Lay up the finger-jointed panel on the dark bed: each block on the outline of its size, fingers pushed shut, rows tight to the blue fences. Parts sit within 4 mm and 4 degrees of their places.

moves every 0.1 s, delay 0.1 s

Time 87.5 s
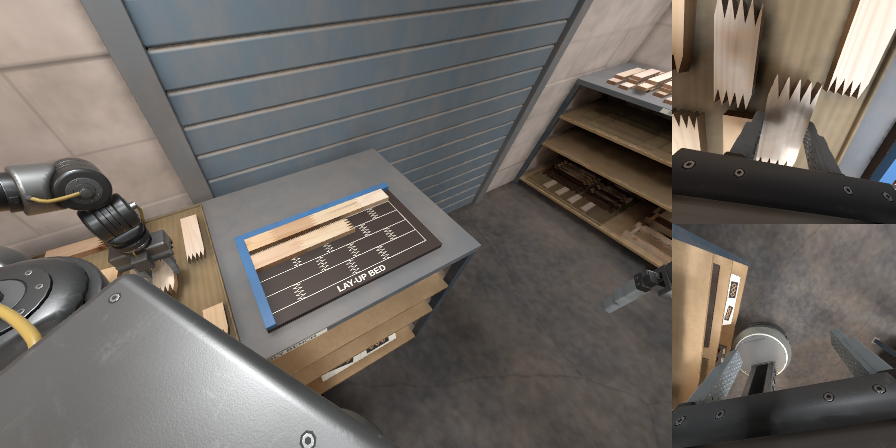C548 R627607289500600500587500451110e643518233 L391647338500600501590500544047e356551298 E529549

hold
L500500501
hold
L505499501500498500500
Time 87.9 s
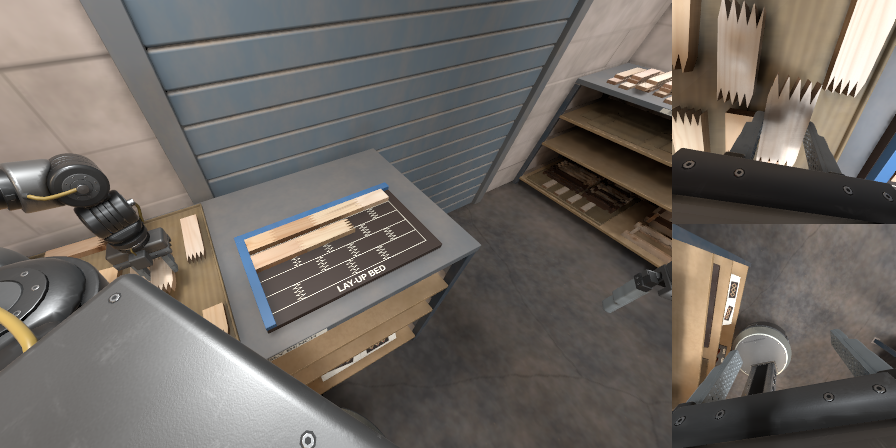C548 R627607289500600500587500451110e643518233 L391646338500600500590500544047e356552297 E529549

L514500505500495500500
L525500511500492500500
L536500515499488500500
L545500518499485500500
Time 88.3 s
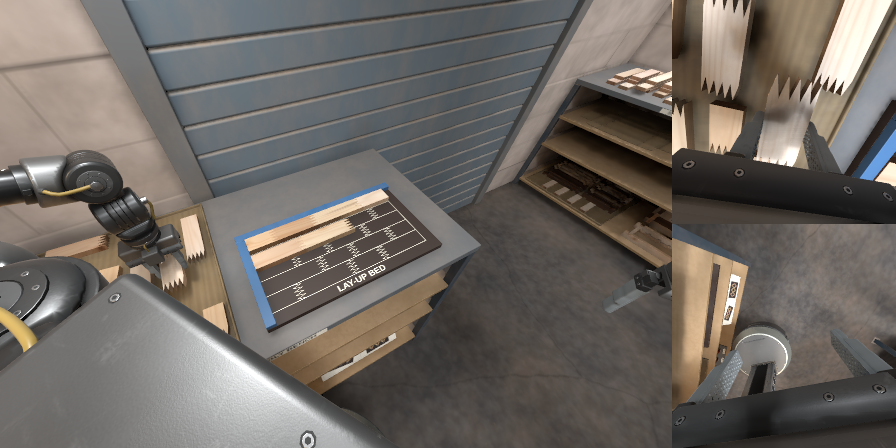C548 R627606289500600500587500451110e643518233 L398646341500600500586500552047e358552302 E529549

L550500520500483500500
L553500522500483500500
L554499522500482500500
L554499522500482500500
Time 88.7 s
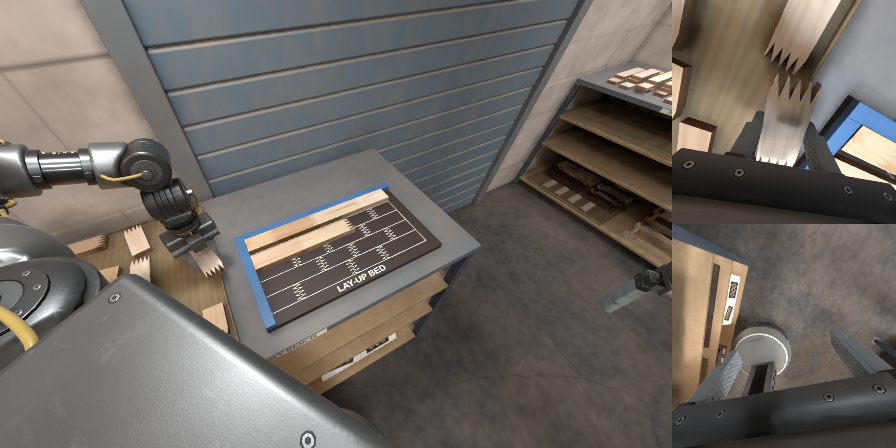C548 R627607289500600500587500451110e643518233 L419647349500600500571500570047e368554321 E529549

L553500522500482499500e540502543
L554500521500482499500
L554499522501481500500
L554499521500481500500e550498536
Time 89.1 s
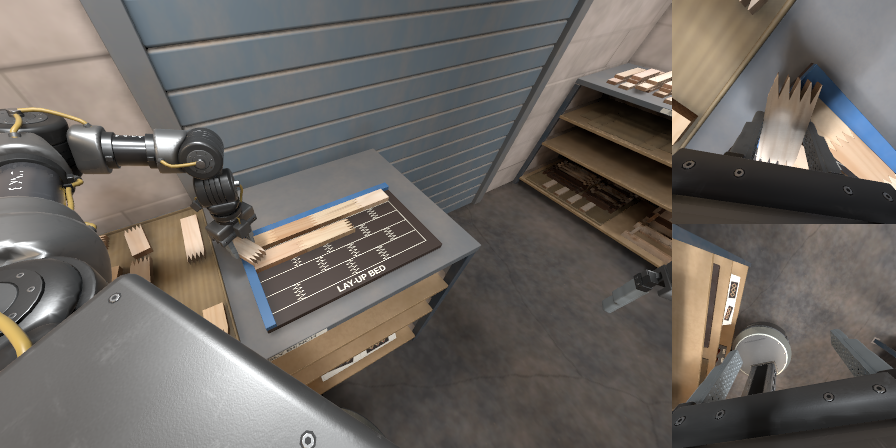C548 R627607289500600500587500451110e643518233 L440647358500600500551500586047e385556339 E529549

L554499522500482500500e552493533
L554499523500482500500e553495529
L553500521500482500500e554494525
L554499522501482499500e554494522
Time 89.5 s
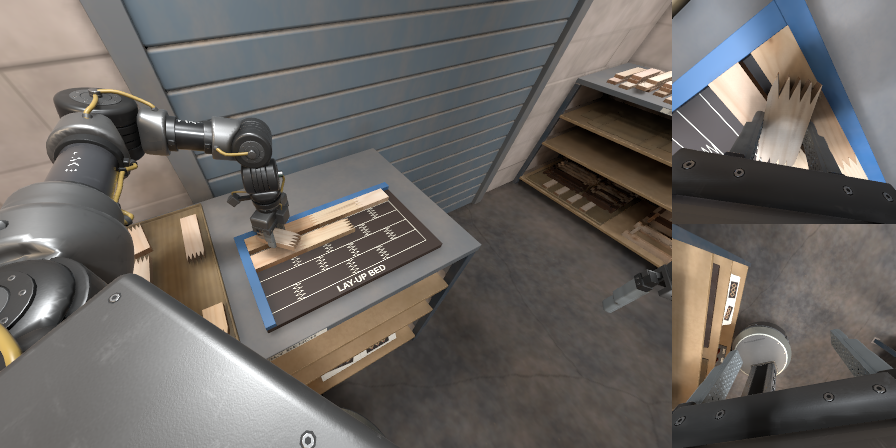C548 R627606289500600500587500451110e643518233 L459646366500600499531501595047e406555352 E529549

L553499522501482500500
L553500521500482500500
L555499522500482500500e558498510
L553500522500482500500e559495507
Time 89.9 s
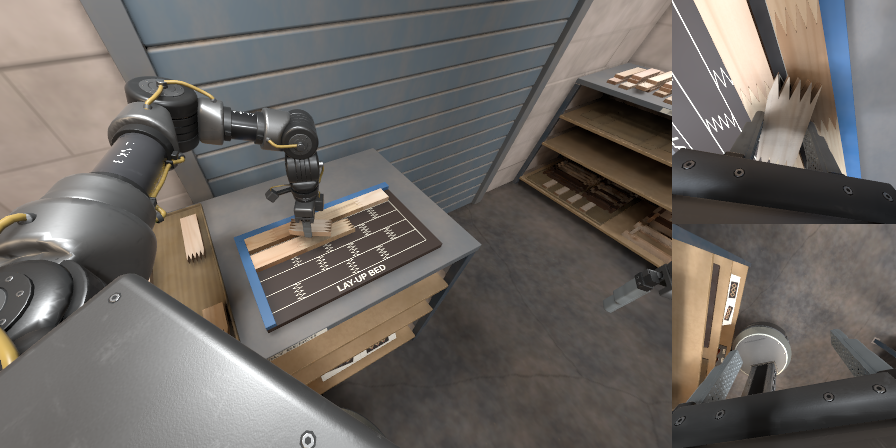C548 R627606289500600500587500451110e643518233 L484646376500600499502501600047e428554360 E529549

L554499522501482500500e560497503
L553500521501482500500
L554499521501482499500
L550500520500483499500
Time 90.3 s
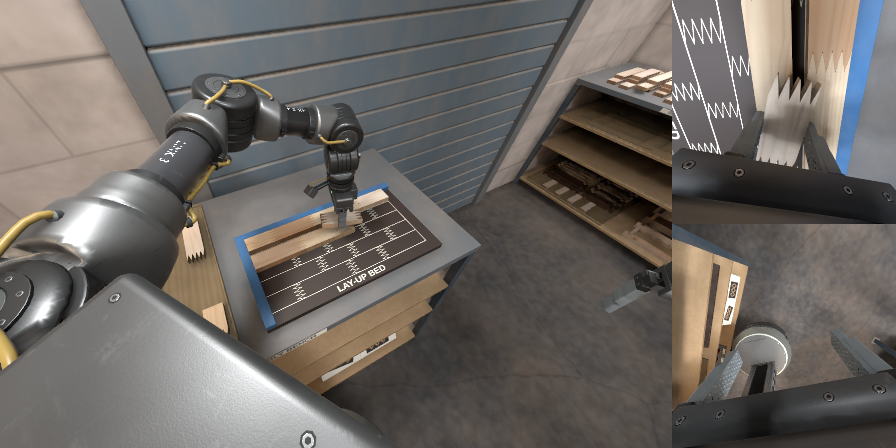C548 R627607289500600500587500451110e643518233 L506646385500600499476501597047e453553361 E529549

L546500519500485500500
L538499517501487500500
L528500512501490500500
L517500508501494500500
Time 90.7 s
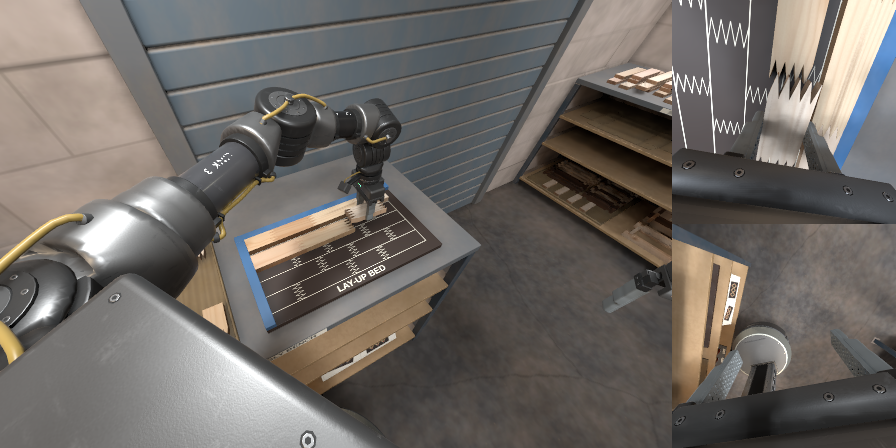C548 R627607289500600500587500451110e642518233 L524646391500600499457501590047e477557355 E529549

hold
hold
hold
hold
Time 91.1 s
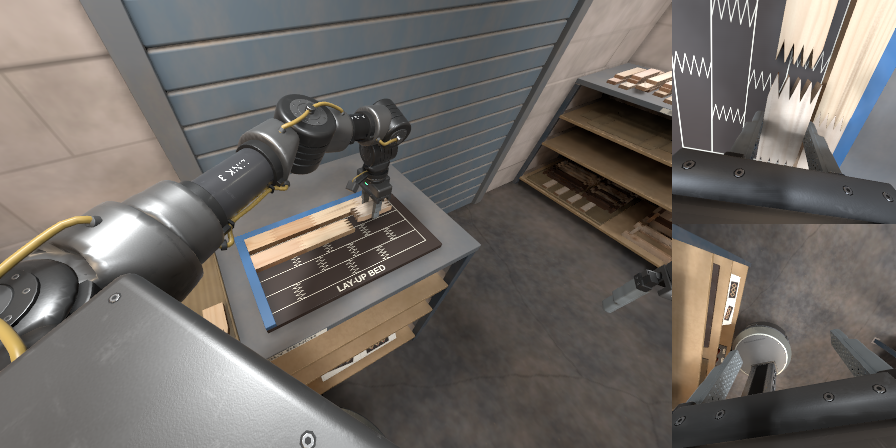C548 R627607289500600500587500451110e643518233 L527646393500600500454500589047e486559352 E529549

L499506499
L498514498500499500500
L497519498
L496519498
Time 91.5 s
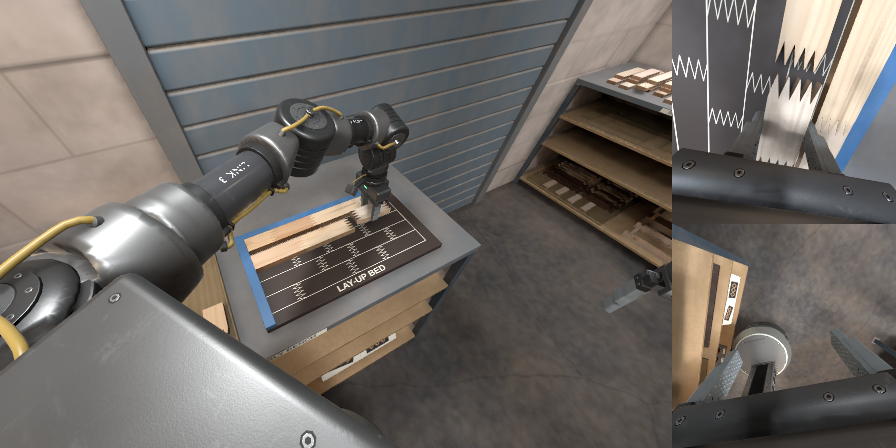C548 R627607289500600500587500451110e642518233 L526650393500600500453500588047e485560352 E529549

L493514497
L490509495
L488504494
L488501493499500501500
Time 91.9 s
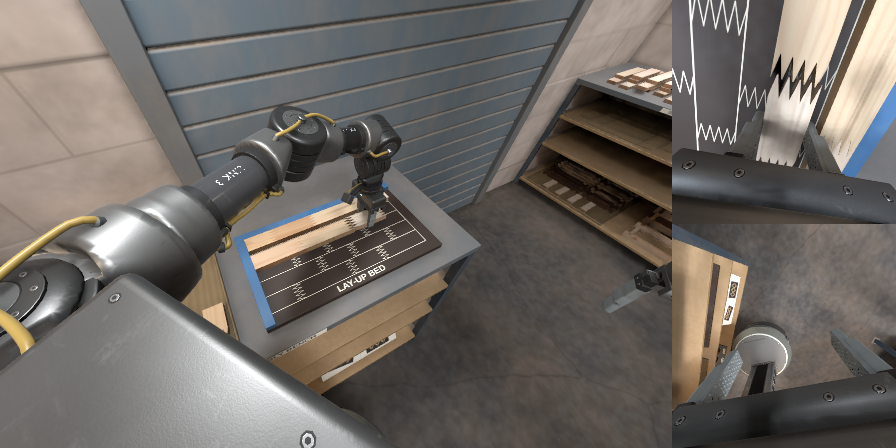C548 R627607289500600500587500451110e642518233 L523655391500600500453500588047e482564353 E529549

L488501494
L488501494499500502500
L488501495
hold
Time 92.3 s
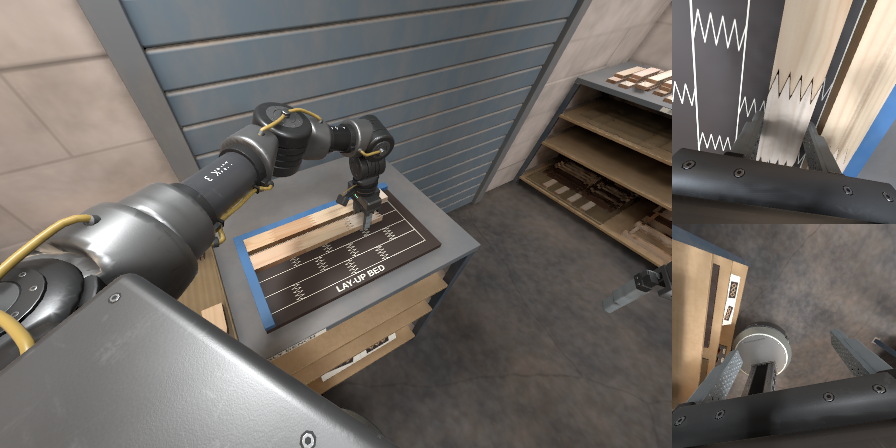C548 R627607289500600500587500451110e642518233 L520655389500600500454500589047e474563355 E529549

R497498500
L493501498
hold
L494501498
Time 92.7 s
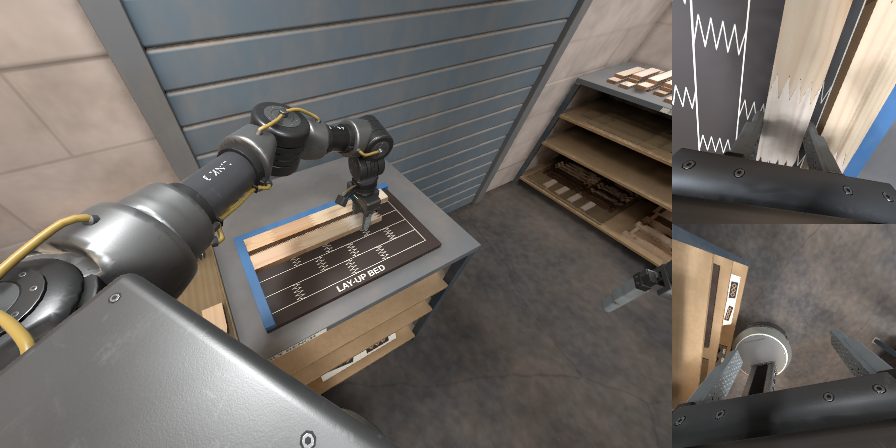C548 R627607289500600500587500451110e642518233 L520655389500600500454500589047e474563356 E529549

R498498498 L498501499499500501500
L499501499500500500510
R499499499 L499501499500500500507
hold
